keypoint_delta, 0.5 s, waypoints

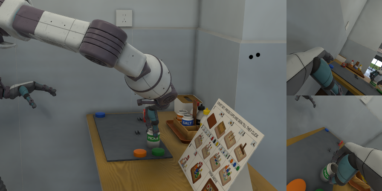R 58 584 1694, 5 99 15, -20 -14 97, 42, tips 21 22 154, 34 83 155, 9 86 155. L -478 536 1982, 85 38 -37, -49 29 -82, 119, tips 21 14 152, 30 -130 154, 6 -130 154. Base. Camera 672, 1 25 97, 100 -2 0

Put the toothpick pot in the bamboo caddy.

R500501500496497519505503479t502525495i499491496m499490496 L501500500i500500500m500500500 B500500500
